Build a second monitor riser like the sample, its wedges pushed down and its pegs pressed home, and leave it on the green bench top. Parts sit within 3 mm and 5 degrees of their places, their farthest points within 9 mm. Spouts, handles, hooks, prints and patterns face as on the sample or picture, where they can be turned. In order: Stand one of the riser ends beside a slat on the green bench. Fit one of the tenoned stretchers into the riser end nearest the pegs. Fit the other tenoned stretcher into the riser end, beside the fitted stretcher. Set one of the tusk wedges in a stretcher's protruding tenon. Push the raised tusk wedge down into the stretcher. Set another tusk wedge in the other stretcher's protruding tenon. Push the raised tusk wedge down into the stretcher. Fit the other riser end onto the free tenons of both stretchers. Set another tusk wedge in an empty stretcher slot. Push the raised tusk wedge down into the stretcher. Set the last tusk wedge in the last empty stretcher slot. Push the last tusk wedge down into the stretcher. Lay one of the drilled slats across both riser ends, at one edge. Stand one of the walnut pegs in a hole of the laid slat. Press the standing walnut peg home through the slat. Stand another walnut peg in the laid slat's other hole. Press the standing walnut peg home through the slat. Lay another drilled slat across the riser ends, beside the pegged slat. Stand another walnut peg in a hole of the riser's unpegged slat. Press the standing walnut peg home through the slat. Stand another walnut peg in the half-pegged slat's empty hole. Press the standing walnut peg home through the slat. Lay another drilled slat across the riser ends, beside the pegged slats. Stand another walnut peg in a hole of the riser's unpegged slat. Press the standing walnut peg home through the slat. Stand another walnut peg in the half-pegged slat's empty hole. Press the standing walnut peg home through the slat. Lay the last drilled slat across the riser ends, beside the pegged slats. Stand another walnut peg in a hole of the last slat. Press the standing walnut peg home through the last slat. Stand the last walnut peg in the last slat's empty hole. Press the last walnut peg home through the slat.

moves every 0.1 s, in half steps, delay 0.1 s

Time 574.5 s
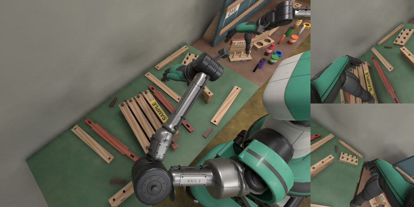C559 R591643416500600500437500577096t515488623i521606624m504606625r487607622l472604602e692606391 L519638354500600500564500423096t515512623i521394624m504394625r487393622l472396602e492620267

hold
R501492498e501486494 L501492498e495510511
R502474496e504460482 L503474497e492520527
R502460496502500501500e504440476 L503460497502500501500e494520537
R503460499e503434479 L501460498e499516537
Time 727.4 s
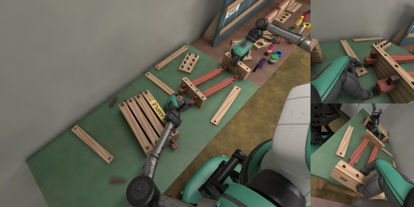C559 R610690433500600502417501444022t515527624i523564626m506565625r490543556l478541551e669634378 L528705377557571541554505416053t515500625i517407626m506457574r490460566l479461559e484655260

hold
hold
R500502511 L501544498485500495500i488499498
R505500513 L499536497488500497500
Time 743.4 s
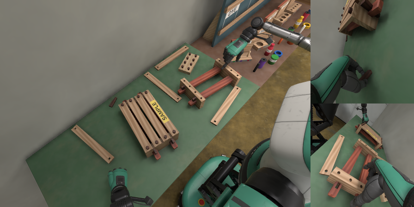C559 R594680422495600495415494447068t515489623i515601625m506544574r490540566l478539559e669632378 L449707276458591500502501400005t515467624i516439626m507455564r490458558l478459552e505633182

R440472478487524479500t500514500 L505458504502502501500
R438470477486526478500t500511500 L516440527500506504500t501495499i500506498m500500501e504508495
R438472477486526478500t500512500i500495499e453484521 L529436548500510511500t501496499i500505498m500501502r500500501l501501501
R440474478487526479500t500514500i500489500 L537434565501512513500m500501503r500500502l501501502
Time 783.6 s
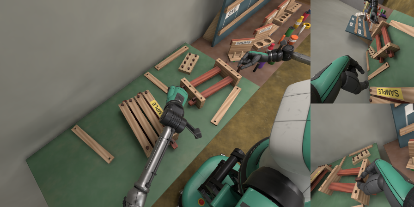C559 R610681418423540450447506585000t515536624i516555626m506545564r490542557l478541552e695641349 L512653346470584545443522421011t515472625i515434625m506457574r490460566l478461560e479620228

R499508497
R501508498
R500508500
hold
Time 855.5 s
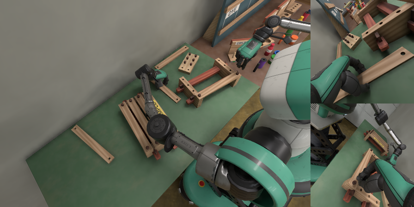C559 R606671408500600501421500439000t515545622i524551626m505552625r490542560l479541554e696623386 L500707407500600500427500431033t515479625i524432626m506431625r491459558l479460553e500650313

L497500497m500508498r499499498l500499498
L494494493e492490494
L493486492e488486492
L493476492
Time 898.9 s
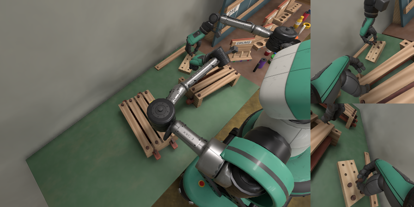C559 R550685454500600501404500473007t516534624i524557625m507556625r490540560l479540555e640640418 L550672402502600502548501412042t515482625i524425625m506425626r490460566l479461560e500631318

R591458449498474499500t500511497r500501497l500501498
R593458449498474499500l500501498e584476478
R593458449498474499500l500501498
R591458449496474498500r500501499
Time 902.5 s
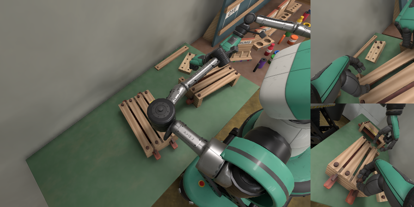C559 R591679429501600499421500439010t515533624i524558625m506558626r490543556l478542551e679632404 L550672402502600502548501412042t515482625i524425625m506425626r490460566l479461560e500631318

Ri500502500
Ri500502500m500503500r500499501l500499501
Rr500499502l500500503
R500492500r500498506l500499503
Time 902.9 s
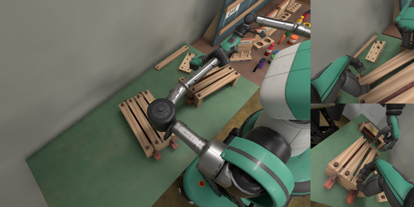C559 R591679429501600499421500439014t515532624i524561625m506561626r490542556l478541552e679632404 L550672402502600502548501412042t515482625i524425625m506425626r490460566l479461560e500631318

R500484500502500501500i500501500r500499504l501498506
R500482500r500499507
R500482500502500501500t500503500i500498500m501497500r500499506l501499505
R500488500t500505500i500496500m501495500
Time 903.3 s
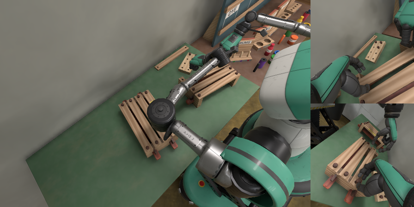C559 R591676429500600500421500439015t515531624i524562625m506562626r490541563l478539558e679631404 L550672402502600502548501412042t515482625i524425625m506425626r490460566l479461560e500631318

R500494500i500496500m500494500
Rt500505500i500495500m500494499
R500500500t500504500i500495500m500494499
R500504500t500504500i500495500m500495500
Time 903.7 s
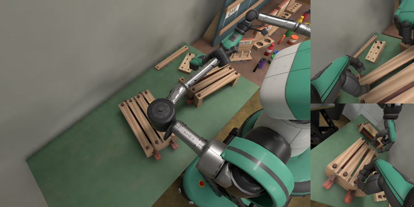C559 R591675429500600501421500439003t515537624i524556625m506555625r490540566l479539560e679631404 L550672402502600502548501412042t515482625i524425625m506425626r490460566l479461560e500631318

R500506500t500504500i499495500
R498510499i499497500m499500500
R501514498t501510496i498495498m499495497r500500499l500500499
R501518498t502524489i497488495m499489494r500500497l500500497
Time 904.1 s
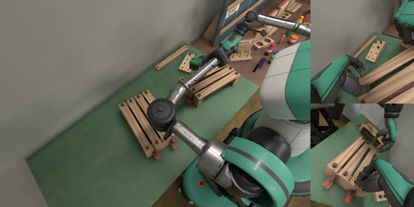C559 R591677429500600501421500439000t515541625i523552626m506551625r490540566l479539560e679631404 L550672402502600502548501412042t515482625i524425625m506425626r490460566l479461560e500631318

R501522498t505536479i495482491m499483490l501500497
R500524500m499484490r500500497
R500526500t504529485i495485493m499488493r500500497l501501498
R499524497t503522489i495489494m499492495l500500498
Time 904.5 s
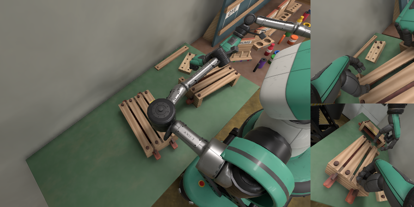C559 R591680429500600501421501439000t516546622i525550625m505546623r490540563l479539557e679632404 L550672402502600502548501412042t515482625i524425625m506425626r490460566l479461560e500631318

R499520497t501513494i495493497m500496499r500500497l500500498
Rt500503499i496497499m500502502r500501498l500501498
R498516499l500501499
Rt501505498i498494497m500502502
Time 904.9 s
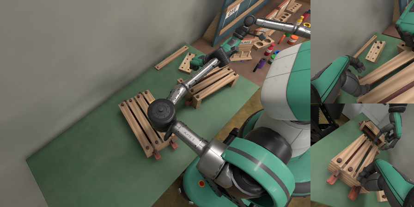C559 R591682429500600501421500439000t515554619i524549625m505540619r490540560l479540554e679632404 L550672401501600502548501412042t515482625i524425625m506425626r490460566l479461560e500631318

Rt502506498i498493497r500501500
R497514501t502507497m500501501
R497496501i497493497
R495476502t501507496i497493497
R482464512500506500500t500499498i499498499m499506503r500500501l501500501
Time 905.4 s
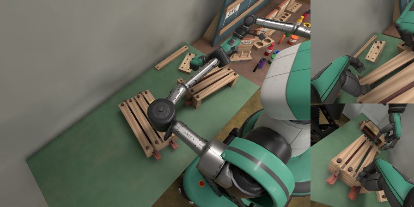C559 R591681429500600500421500439000t515554620i524549625m505540619r490541560l478541554e679632404 L550672402502600502548501413042t515482625i524425625m506425626r490460566l479461560e500631318

R466466522500514500500t499484502i502509501m499516505r500500502l500500503
R439484538500522500500t498474503i502517502m499525507l500499505
R420506552500528500500t498473505i502517503r500500502l500499504e435514539
R410524558500530500500i501512502m499519507r500500502e429516536
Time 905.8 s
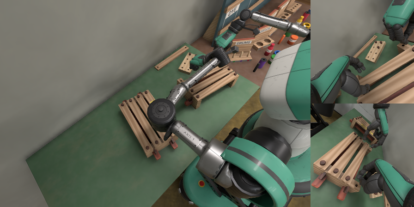C559 R581676436500600500414500449000t516542620i526559626m504553623r490541562l478540558e673634408 L550672401501600502548501413042t515482625i524425625m506425626r490460566l479461560e500631318

R412534559502530501500i500504500m501507501r500500502e426518533
R416544555502530501500i499501500r500500502e429520525
R421548550502528501500t501500500i499501499r500500502e433522518
R433546542502524501500t501500501e439518514
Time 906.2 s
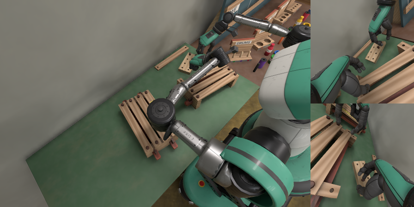C559 R562684448501600499405500469025t513527623i526566627m505566626r490541564l478539559e657638415 L550672402501600502548501413042t515482625i524425625m506425626r490460566l479461560e500631318

R450538534504520502500i499500499m501500500r500499501
R473522521r500499501
Rt501501501i499499500
hold
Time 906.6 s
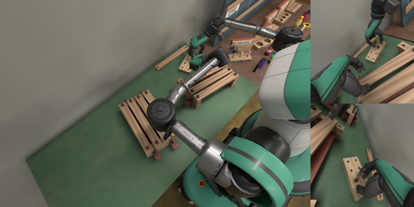C559 R553691454500600500402500480025t514527624i524566626m506566626r490540566l478539559e647641417 L550672402502600502548501412042t515482625i524425625m506425626r490460566l479461560e500631318

hold
R495512498500502500500
R488526497501502498500 L500500500
R488532497
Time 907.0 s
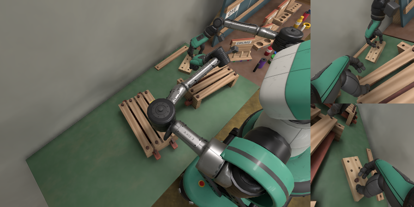C559 R553692454500600500402500481024t515528625i524566626m506566626r490540566l478539559e647641417 L550672402502600502548501412042t515482625i524425625m506425626r490460566l479461560e500631318

R495528498t500504500i500496500m500496500
R499520497t500506500i500494500m500494500
R500512500i500493500
Rt500506500i500493500m500494500
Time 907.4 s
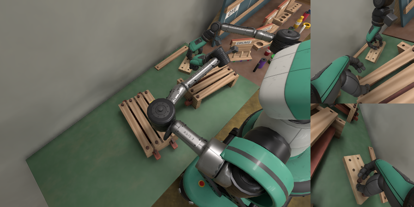C559 R551698454501600501402501481015t515532625i524562626m506562626r490540566l478539559e645643417 L550672402502600502548501413042t515482625i524425625m506425626r490460566l479461560e500631318

Rt500505500i500493500m500494500
Rt500505500i500493500m500494500
Rt501504499i499497499m500498499
Rt501509497i498496498m500498498r500500498l500500499
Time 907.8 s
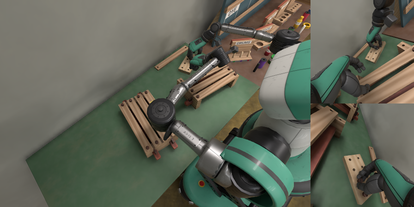C559 R551698454501600501402501481007t515534625i525556627m506557627r490540566l478539559e645644417 L550672402502600502548501412042t515482625i524425625m506425626r490460566l479461560e500631318

Rt502513495i498495497m500496497r500500497l501500497
R500496500m500495497 L497498497
R500472500t501511496m500494497r500500497 L480496480500502500500e480494476
R499446497i498493497r500500497l500500498 L460494458500506500500e461494450
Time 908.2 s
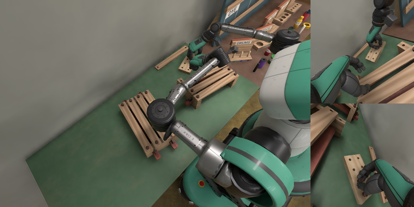C559 R552698454501600501402501481006t515536624i524557626m506558626r490540563l479539556e645643417 L549672401502600502548501412042t515482625i524425625m506425626r490460566l479461560e500631318

R494426484500496500500l500500498 L441490436502508501500e447498424
R487418466500492500500r500500497l500501498 L427488423502510501500e442502404
R481416445500488500500 L422488419500510500500e446502390
R477424428500484500500i499494498r500501497l500501498 L422488419500510500500e457502385
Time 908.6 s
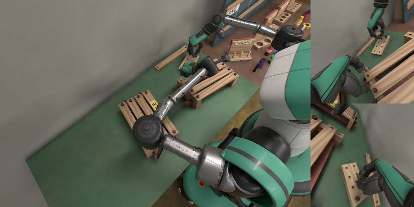C559 R550684450501600501402501478006t515536624i524556625m506558625r490540560l479540554e646639418 L538670389501600503544503410042t515482625i524425625m506425626r490460566l479461560e489631302

R473440413500480500500 L424486420499512502500e467500378
R469460403500478500500 L424486420499512502500e479500376
R467474398500476500500r499501498l500501498 L422488419500510500500e490500371
R466482395500476500500 L423490422500510500500
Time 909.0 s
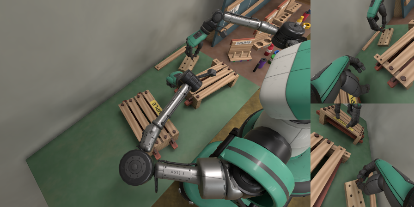C559 R544670430501600502407501463006t515536624i524556626m506558625r491541558l479541552e645635418 L518667370500600504535504406042t515482625i524425625m506425626r490460566l479461560e482631276

R466486395498476499500 L435488434500508500500
R466492395498476499500r500502499 L451492447500506500500
R467496398498478499500e460496502 L473496473
R470504406500480500500e458496501 L491498491
